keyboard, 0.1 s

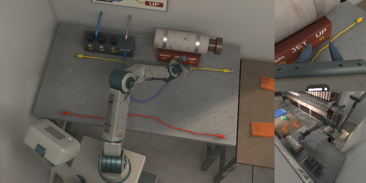R 257 1783 960, 50 62 60, 76 1 -65, 45. Base. Camera 2743, -1 91 41, 100 1 0

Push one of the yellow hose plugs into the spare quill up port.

> d23 f3 s3 e2
